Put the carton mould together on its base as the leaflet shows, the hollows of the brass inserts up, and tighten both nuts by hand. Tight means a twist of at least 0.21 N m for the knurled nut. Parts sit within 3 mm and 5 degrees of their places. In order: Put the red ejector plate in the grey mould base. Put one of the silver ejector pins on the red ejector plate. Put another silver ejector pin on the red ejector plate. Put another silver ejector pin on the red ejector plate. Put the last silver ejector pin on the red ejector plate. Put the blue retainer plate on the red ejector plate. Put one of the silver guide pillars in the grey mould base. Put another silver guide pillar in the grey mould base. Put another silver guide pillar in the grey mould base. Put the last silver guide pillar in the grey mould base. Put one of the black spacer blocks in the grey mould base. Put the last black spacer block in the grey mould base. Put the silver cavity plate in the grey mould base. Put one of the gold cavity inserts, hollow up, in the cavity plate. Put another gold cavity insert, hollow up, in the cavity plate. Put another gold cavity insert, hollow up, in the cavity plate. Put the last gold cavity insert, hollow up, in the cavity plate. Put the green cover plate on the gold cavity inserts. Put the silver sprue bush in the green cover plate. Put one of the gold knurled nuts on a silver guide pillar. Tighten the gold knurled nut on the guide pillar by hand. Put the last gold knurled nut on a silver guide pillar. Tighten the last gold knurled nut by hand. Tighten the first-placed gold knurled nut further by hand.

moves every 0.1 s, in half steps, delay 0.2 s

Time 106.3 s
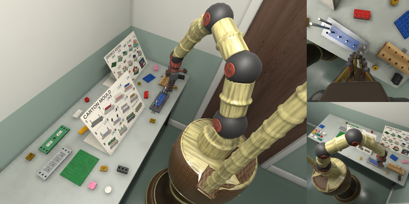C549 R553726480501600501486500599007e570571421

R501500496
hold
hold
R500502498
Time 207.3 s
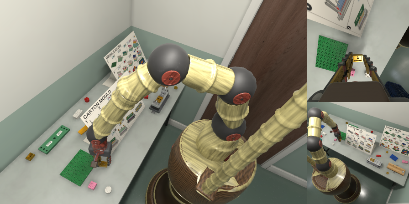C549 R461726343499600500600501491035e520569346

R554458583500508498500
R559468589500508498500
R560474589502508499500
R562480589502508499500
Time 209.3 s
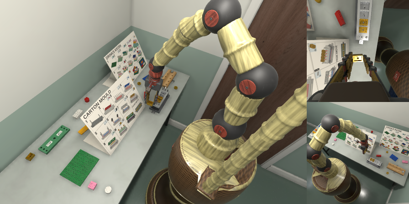C549 R520709437499600499593500463035e559554390

R560508591502506499500
R557512586502506499500
R553518579502508499500
R538528555
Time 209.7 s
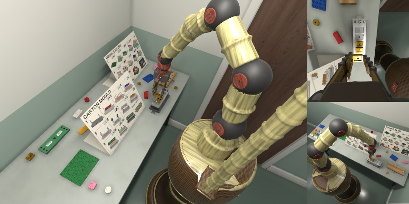C549 R532711456499600499591500459035e563558401

R521534530502502499500
R508536510
R501532502
R501520496
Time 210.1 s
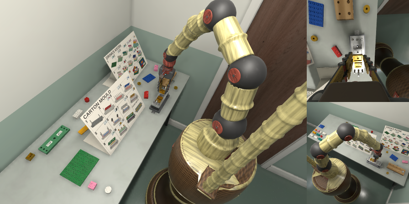C549 R541717469500600499589500455035e565564411

R503506497
hold
hold
hold
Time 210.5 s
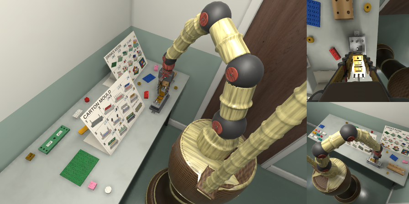C549 R541722470500600500589500455035e564567413

hold
R497496495
hold
R499496496
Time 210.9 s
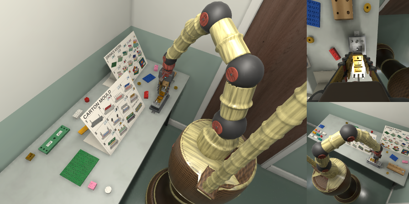C549 R541722470500600500589500455035e564567414

hold
hold
R500502498
R500506498
R501506496
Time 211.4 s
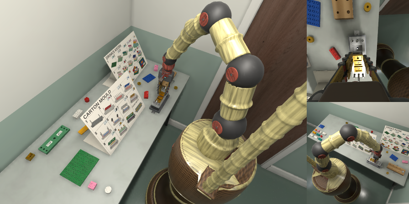C549 R541722469500600500589500455035e564567413

R501502496
R501500496
R500500498
R500502498
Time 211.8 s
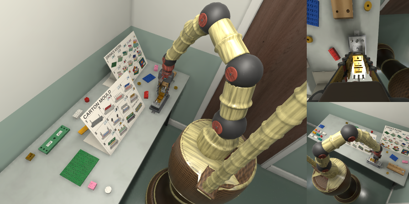C549 R541724469500600500589500455035e563568414

R500502498
R500504498
R499506496
R499508496
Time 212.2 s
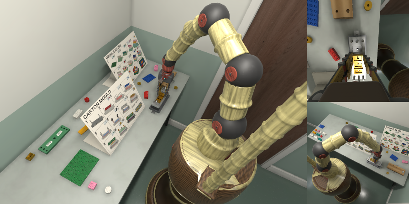C549 R541725469500600500589500455035e563569415

R501506496
hold
hold
hold
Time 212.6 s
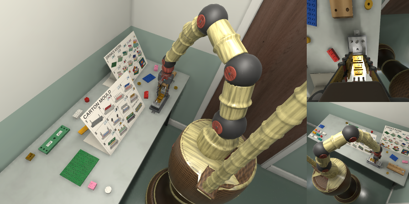C549 R541727469500600500589500455035e563570416

hold
R499498496500500500511
hold
hold
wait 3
